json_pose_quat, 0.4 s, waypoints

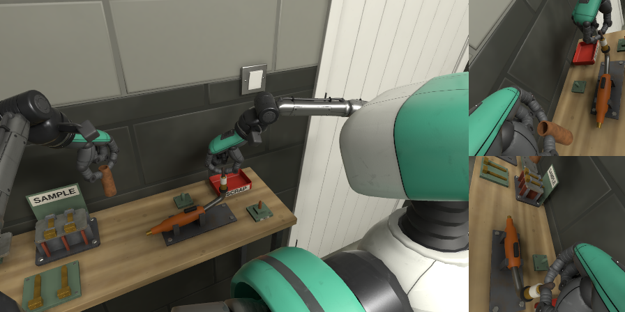R 519 68 151, 0 -2 -100, 58 81 -1, 0, tips 18 35 106, 19 56 108, 7 44 63, -10 42 57, -22 41 51. L 528 350 242, 0 0 -100, -70 72 0, 8, tips 17 -31 108, 18 -63 109, 6 -45 63, -10 -43 56, -22 -42 51. Base. Camera -53 342 639, 73 -39 -56, -47 -88 1
{"right": {"position": [0.519, 0.068, 0.151], "rotation": [0.003, 0.305, 0.952, -0.009], "gripper": 0.000, "thumb": [0.018, 0.035, 0.106], "index": [0.019, 0.056, 0.108], "middle": [0.007, 0.044, 0.063], "ring": [-0.010, 0.042, 0.057], "little": [-0.022, 0.041, 0.051]}, "left": {"position": [0.528, 0.350, 0.242], "rotation": [0.001, 0.376, -0.927, 0.000], "gripper": 0.008, "thumb": [0.017, -0.031, 0.108], "index": [0.018, -0.063, 0.109], "middle": [0.006, -0.045, 0.063], "ring": [-0.010, -0.043, 0.056], "little": [-0.022, -0.042, 0.051]}, "base": [0.000, 0.000, 0.000]}

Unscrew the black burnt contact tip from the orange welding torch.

{"right": {"position": [0.518, 0.072, 0.152], "rotation": [0.002, -0.118, 0.993, -0.005], "thumb": [0.018, 0.042, 0.103], "index": [0.020, 0.048, 0.104], "middle": [0.007, 0.045, 0.063], "ring": [-0.010, 0.042, 0.056], "little": [-0.021, 0.041, 0.051]}, "left": {"position": [0.528, 0.351, 0.243], "gripper": 0.000, "thumb": [0.020, -0.058, 0.089], "index": [0.024, -0.036, 0.089], "ring": [-0.011, -0.043, 0.055], "little": [-0.021, -0.041, 0.051]}}
